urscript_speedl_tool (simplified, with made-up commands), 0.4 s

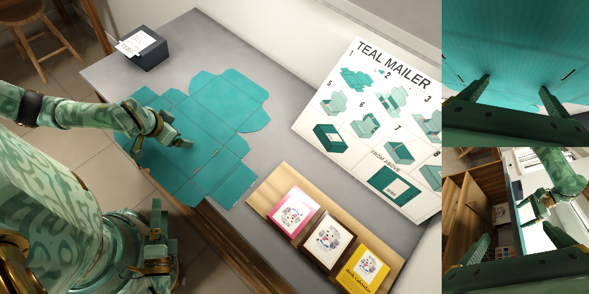R -127 677 177, -5 0 100, 0 -100 0, 110. L -104 657 405, 36 86 37, -71 0 70, 104. Base. Camera 675, 4 88 48, 100 -4 0

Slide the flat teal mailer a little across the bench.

right: speedl(in_tool([-0.002, 0.001, 0.012, 0.00, 0.01, 0.00]), a=5)
right: rq_move(0)
left: speedl(in_tool([-0.005, 0.003, -0.012, 0.00, 0.03, -0.01]), a=5)
left: rq_move(14)
set_base([0.000, 0.000, 0.000])
